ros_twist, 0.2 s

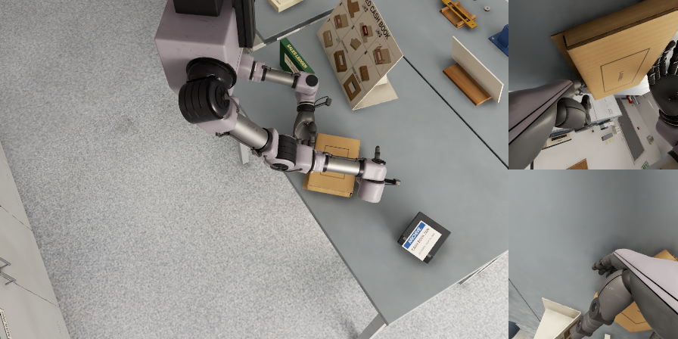R 530 -1 77, 4 99 -11, 2 -11 -99, 96, tips 15 -13 123, 26 105 124, 5 106 125, -16 106 121, -39 101 104. L 309 2 114, 26 -90 36, 13 40 91, 39, tips 25 -83 93, 29 -137 104, 5 -137 117, -19 -136 106, -44 -122 85. Base. Camera 317 -881 1581, -12 46 -88, 99 17 -5

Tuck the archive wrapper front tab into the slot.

right_twist: {linear: {x: 0.000, y: 0.000, z: 0.000}, angular: {x: 0.00, y: 0.00, z: 0.00}}
right_gripper: {position: 0.096}
right_thumb: {thumb_x: 0.000, thumb_y: 0.000, thumb_z: 0.000}
right_index: {index_x: 0.000, index_y: 0.000, index_z: 0.000}
right_middle: {middle_x: 0.000, middle_y: 0.000, middle_z: 0.000}
right_ring: {ring_x: 0.000, ring_y: 0.000, ring_z: 0.000}
right_little: {little_x: 0.000, little_y: 0.000, little_z: 0.000}
left_twist: {linear: {x: 0.002, y: -0.001, z: -0.020}, angular: {x: 0.00, y: 0.00, z: 0.00}}
left_gripper: {position: 0.039}
left_thumb: {thumb_x: 0.000, thumb_y: 0.000, thumb_z: 0.000}
left_index: {index_x: 0.000, index_y: 0.000, index_z: 0.000}
left_middle: {middle_x: 0.000, middle_y: 0.000, middle_z: 0.000}
left_ring: {ring_x: 0.000, ring_y: 0.000, ring_z: 0.000}
left_little: {little_x: 0.000, little_y: 0.000, little_z: 0.000}
cmd_vel: {linear: {x: 0.000, y: 0.000}, angular: {z: 0.00}}
